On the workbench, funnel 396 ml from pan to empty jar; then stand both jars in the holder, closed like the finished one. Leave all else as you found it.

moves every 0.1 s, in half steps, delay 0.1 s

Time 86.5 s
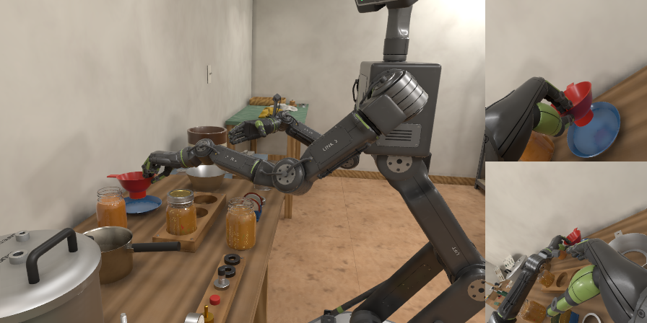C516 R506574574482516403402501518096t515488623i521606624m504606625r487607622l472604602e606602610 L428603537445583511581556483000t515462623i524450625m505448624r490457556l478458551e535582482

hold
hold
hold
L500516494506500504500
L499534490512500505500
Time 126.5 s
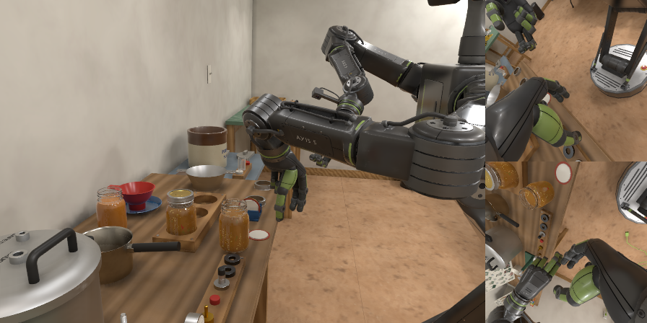C516 R546558462447507416494599512041t515519624i524574625m506574625r490540566l478539559e578497565 L527584431495599491447489416066t515494625i523413625m506413625r490460566l478461560e567537366

R486492499490514495500
R480490497486520493500
R474486495481526489500
R468484498477532485500e486524493
R464482498471536481500e486526491
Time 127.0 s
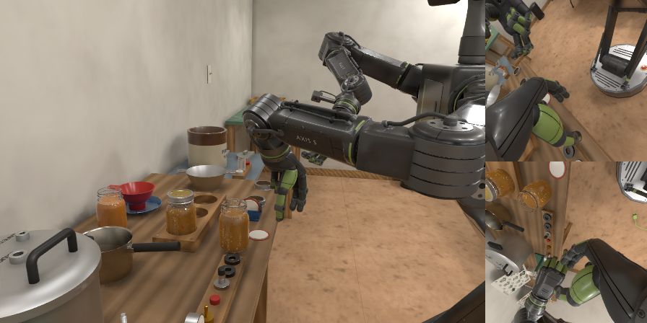C516 R540555461432501426503600499041t515519624i524574625m506574625r490540566l478539559e576501564 L527584431495599491447489416066t515494625i523413625m506413625r490460566l478461560e567537366

R460480500467542480500e484532491
R456480502463546478500e483536489
R454480506457550474500e483540487
R452482510451556472500e481548487
R453486514446560469500e481552485
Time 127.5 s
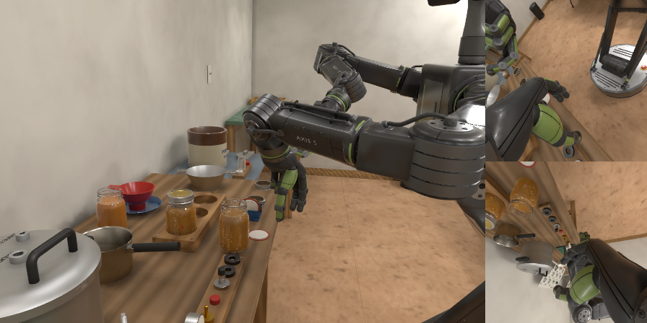C516 R526550463407499462516590460041t515519624i524574625m506574625r490540566l478539559e572510562 L527584431495599491447489416066t515494625i523413625m506413625r490460566l478461560e567537366

R455490518444562467500e483554485
R457494524440564467500e487550487
R461500528436568465500
R464506532432570463500
R468512534432572463500
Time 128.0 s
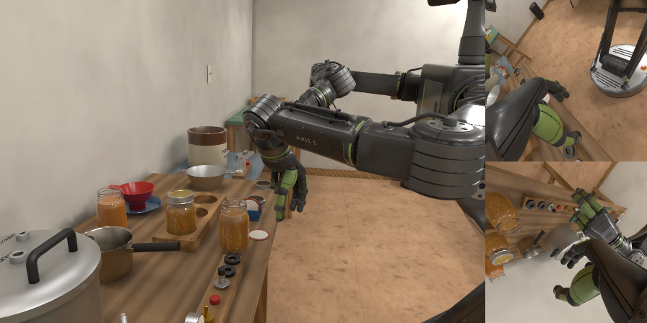C516 R514550471405526517498550413041t515519624i524574625m506574625r490540566l478539559e568524558 L527584431495599491447489416066t515494625i523413625m506413625r490460566l478461560e567537366

R472520535432574465500
R476526535432574465500
R480530535436574467500
R486534535438574467500
R490538535442574469500
